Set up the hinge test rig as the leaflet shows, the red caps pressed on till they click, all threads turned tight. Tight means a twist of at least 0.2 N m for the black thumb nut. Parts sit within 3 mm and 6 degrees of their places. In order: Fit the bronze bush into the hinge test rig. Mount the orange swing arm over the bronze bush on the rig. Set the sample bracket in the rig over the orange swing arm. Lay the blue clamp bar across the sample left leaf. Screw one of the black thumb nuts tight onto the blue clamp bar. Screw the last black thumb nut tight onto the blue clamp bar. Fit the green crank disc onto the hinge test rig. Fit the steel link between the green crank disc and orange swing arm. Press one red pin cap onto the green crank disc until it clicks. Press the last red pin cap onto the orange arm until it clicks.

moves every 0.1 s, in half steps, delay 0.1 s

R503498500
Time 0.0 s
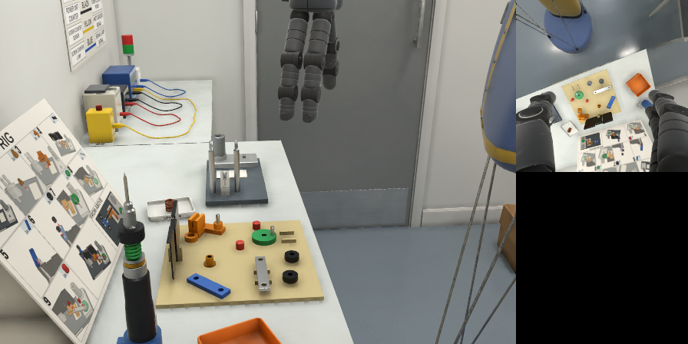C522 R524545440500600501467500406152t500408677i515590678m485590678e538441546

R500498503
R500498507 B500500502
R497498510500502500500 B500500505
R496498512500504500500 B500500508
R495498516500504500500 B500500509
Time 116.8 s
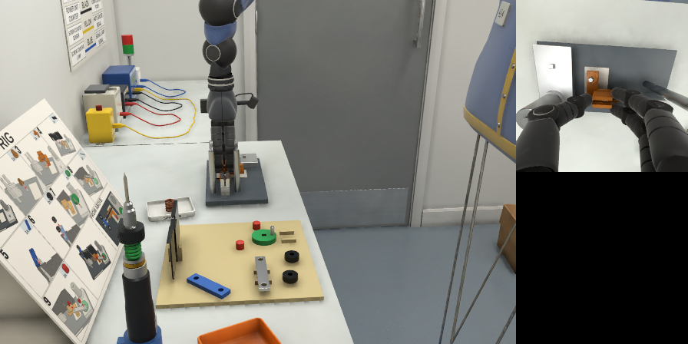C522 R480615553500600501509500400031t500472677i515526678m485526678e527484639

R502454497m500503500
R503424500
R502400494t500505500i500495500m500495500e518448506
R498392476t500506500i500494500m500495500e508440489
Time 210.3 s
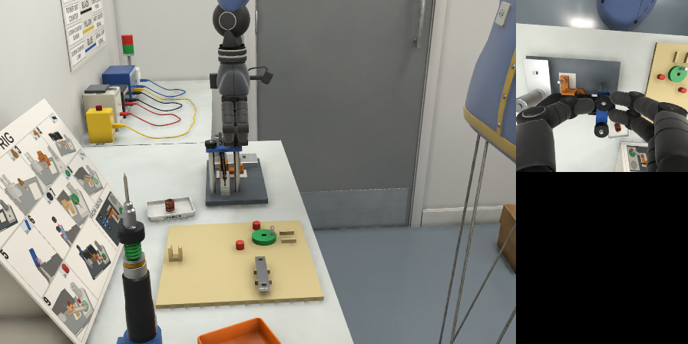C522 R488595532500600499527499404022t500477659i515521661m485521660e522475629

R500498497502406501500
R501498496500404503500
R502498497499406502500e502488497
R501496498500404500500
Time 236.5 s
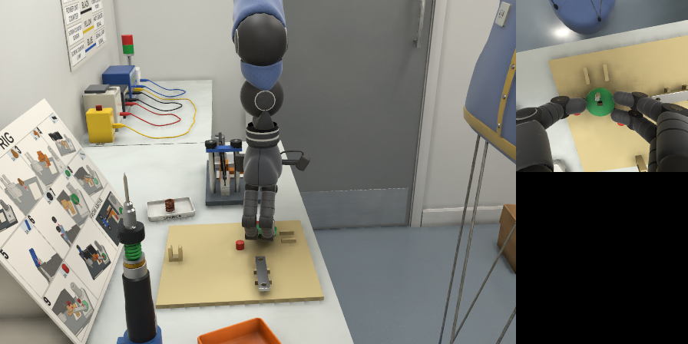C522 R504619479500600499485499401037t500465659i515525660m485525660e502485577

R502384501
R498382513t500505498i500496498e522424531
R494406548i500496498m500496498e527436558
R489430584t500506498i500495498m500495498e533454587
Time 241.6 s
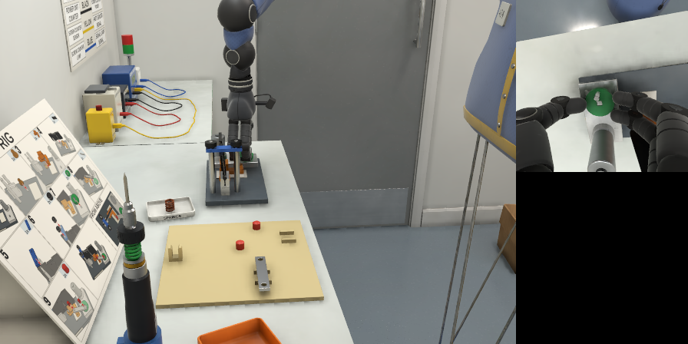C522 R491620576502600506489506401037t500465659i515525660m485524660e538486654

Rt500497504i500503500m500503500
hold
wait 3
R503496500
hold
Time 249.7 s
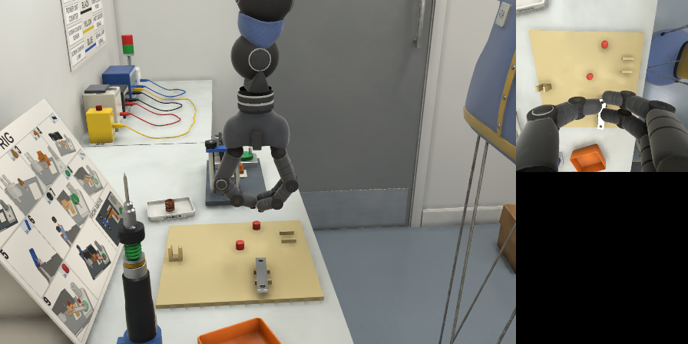C522 R501603464500600500600500504000t500490658i515508660m485507660e505466560

Rt500503498i500497498m500497498
R502502494t500503498m500497498
R504512475t500498500i500503500m500503500
R506524455t500489502i500511501m500512501
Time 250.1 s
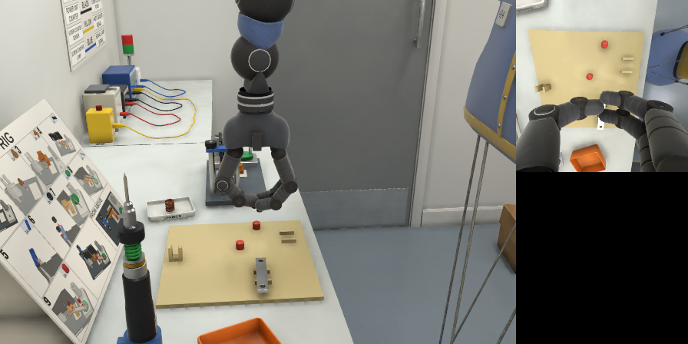C522 R501604462500600500600500504000t500491657i515507659m485506659e505467558

R508538436t500485503i500515501m500513501
R508546426t500488501m500513501
R508544429499498502500i500507501e497540428
R507536440e500530440
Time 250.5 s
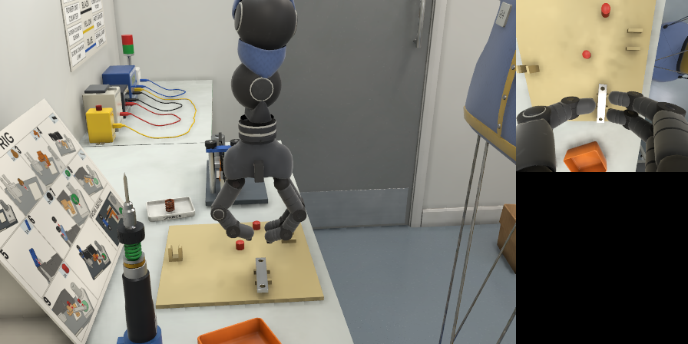C522 R503612449500600501600500504019t500478659i515520660m485519660e503473546

R506526455
R504516471i500501500
R502506487
R502500497
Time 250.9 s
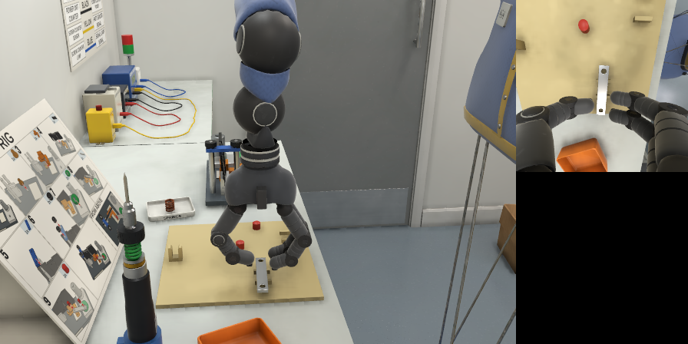C522 R503618441500600500600500505023t500476659i515522660m485522660e504478536

hold
hold
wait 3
R504496498
hold
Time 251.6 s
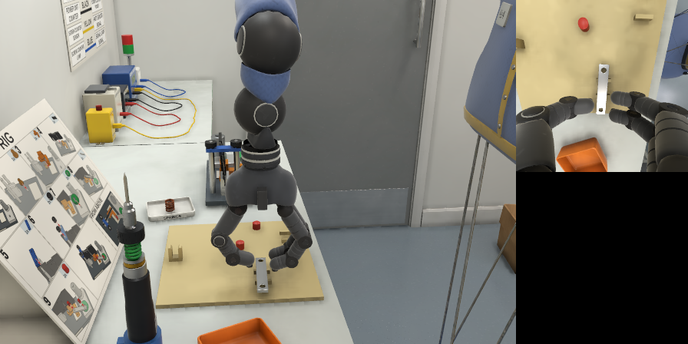C522 R503618441500600500600500505023t500476659i515522660m485522660e504479536

hold
R500518500
R500534500501500498500
R501534498
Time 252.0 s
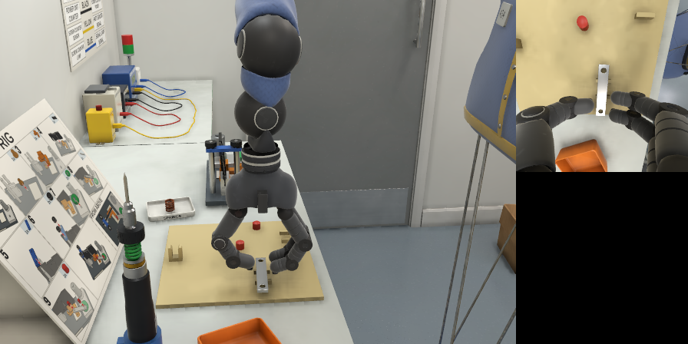C522 R503621441500600500600500505023t500476659i515522660m485522660e503482535

R501524498
R503510500
hold
hold
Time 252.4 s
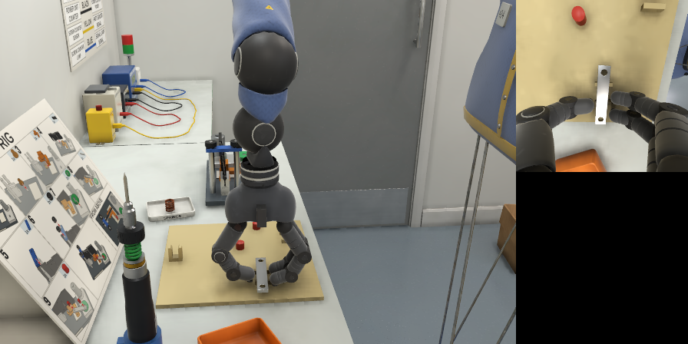C522 R503625441500600500600500505023t500476659i515522660m485522660e503484535

Rt500505500i500496500m500496500
Ri500495500m500495500
Rt500505500i500495500m500495500
Rt500503500i500495500m500495500
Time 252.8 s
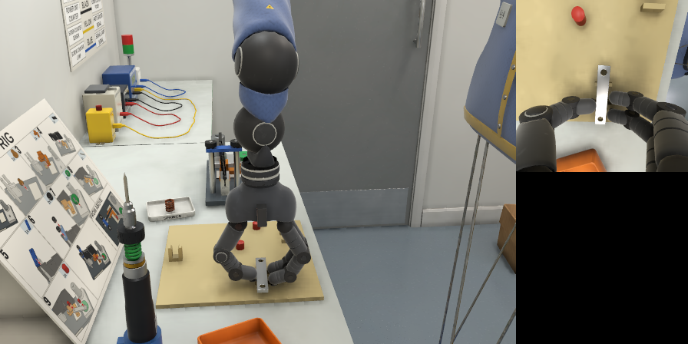C522 R503625441500600500600500505014t500481659i515518660m485518660e503484535

Rt500503500i500495500m500495500
Rt500498500i500499500m500499500
Rt500501498i500499498m500499498
Ri500498498m500499498
R501500498t500504498i500497499m500498499
Rt500503499
hold
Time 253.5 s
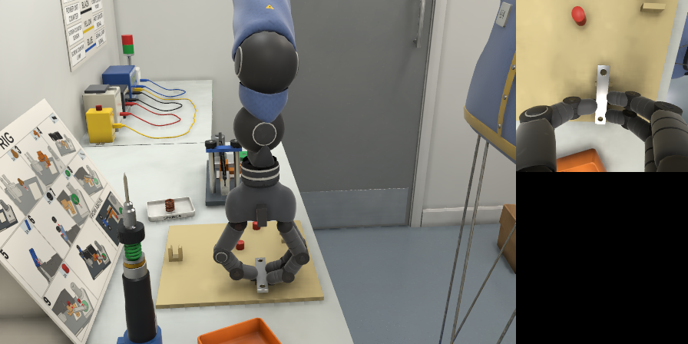C522 R503625441500600500600500505011t500482658i515516660m485516660e503484535

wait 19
R501498498
hold
R501496498
hold
R503496500
Rt500503499i500496498m500497499
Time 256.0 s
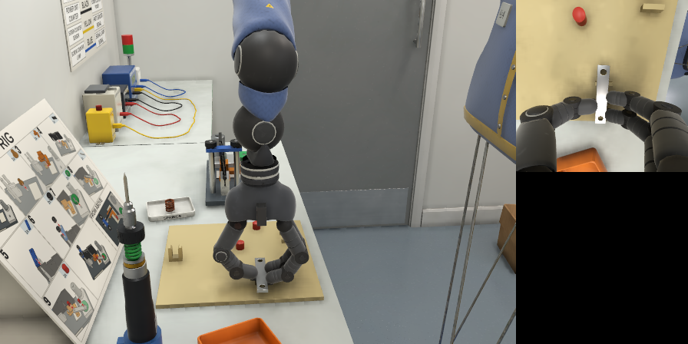C522 R503624441500600500600500505011t500482658i515515660m485515660e503484535

Rt500504499
Rm500496499
Rt500505498i500495498
Rt500506497m500495498
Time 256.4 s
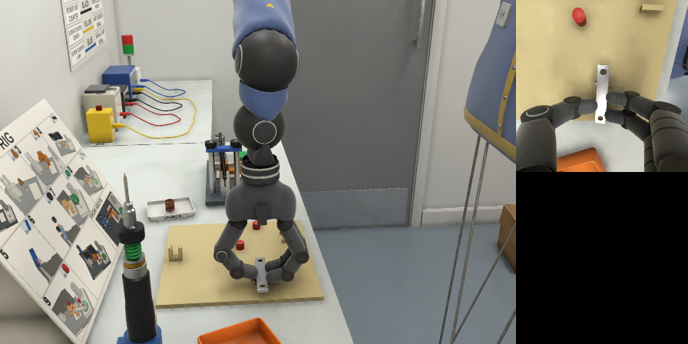C522 R503624441500600500600500505010t500482659i515515660m485515660e503484535

hold
Rt500507497i500494497
R501496498
R501494498
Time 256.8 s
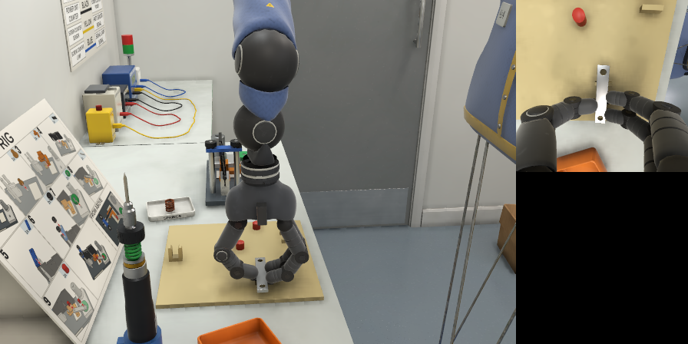C522 R503624441500600500600500505010t500482659i515515660m485515660e503483535

R501490498
R503482500
R502464501
R501444506e505460516
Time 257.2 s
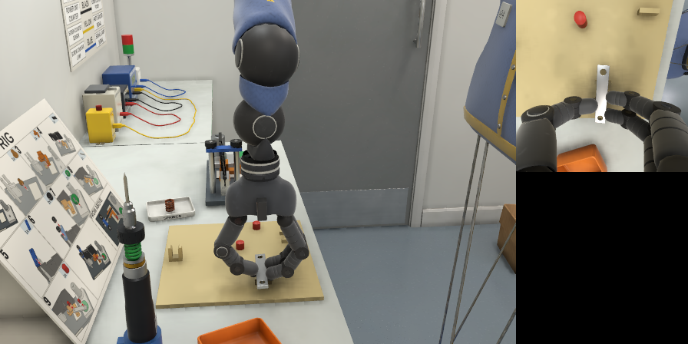C522 R504621441500600500600500505010t500482660i515515660m485515660e503482535

R498424533
R497414565500502500500
R492426594500506500500
R491444613500510500500e508458613
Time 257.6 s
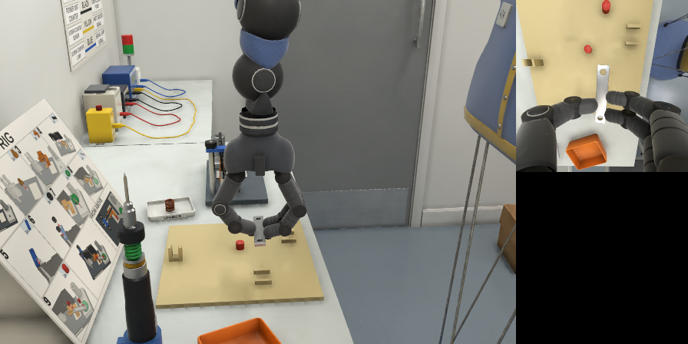C522 R502605451499600500600501504010t500482660i515515660m485515660e504471545

R489458622500510500500e512464618
R490464627503512500500e515472624
R490470624503514500500e520478620
R488472626503514500500e526480622
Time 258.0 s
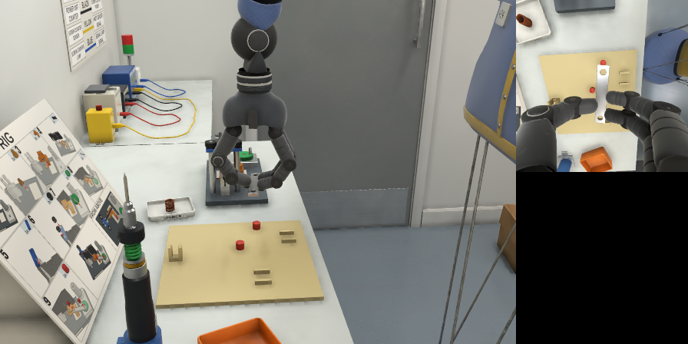C522 R499596482499600499600501494010t500482660i515515660m485515660e508461579

R490470624503514500500e532482621
R491470626502514501500e539484621
R490470624502514501500e546486616
R488470626503514500500e551488615
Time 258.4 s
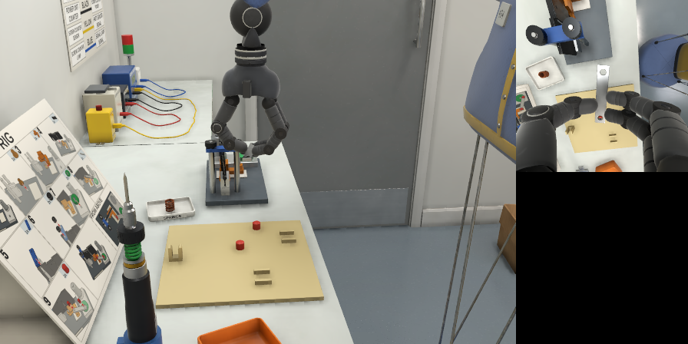C522 R497590506498600499599502485010t500482660i515515660m485515660e514457599

R488470623503514500500e556490612
R488470623502514501500t500507495i500495498e562492608
R490472624502512501500e566496606
R488478626503512500500e566504602
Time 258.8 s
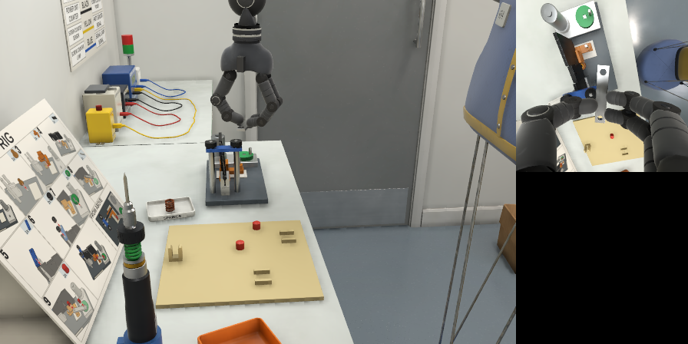C522 R494584535497600500597503474010t500482660i515515660m485515660e527454625

R490492624503510500500e565514593
R490512617502508501500e558526583
R492554584e528544556
R498594546e493560522
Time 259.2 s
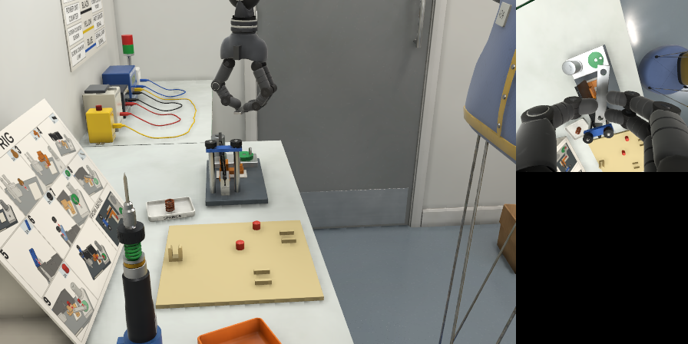C522 R492585562497600500595503468010t500482659i515515661m485515660e542457647

R498604516e474562501
R500592503e474558495
R502566497e482560504
R504542498e492564514
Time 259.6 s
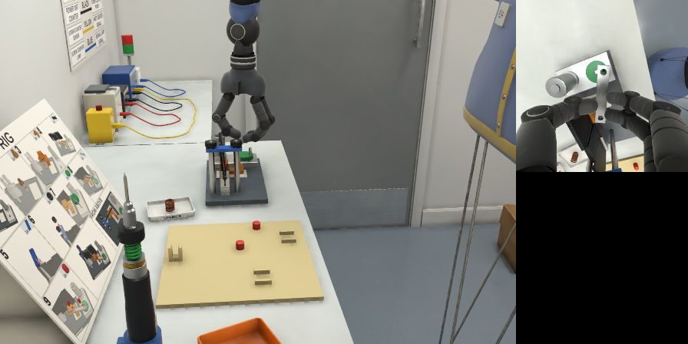C522 R491608565498600501595503468010t500482659i515515661m485515660e538472650

R506520499e497542510
Re499518504
R501496496
hold
